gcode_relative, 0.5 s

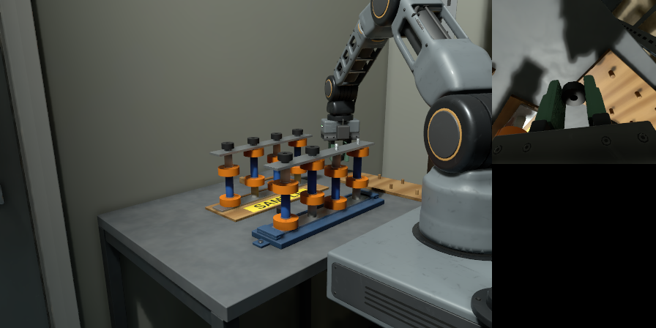R 506 -262 919, 1 0 -100, -65 -76 0, 26. Base. Camera -170 634 1182, 75 -62 -25, -64 -77 -3

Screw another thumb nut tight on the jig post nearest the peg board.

G91 G1 X-62.9 Y65.1 Z55.6 A0.2 B0.2 C46.6 S0.0
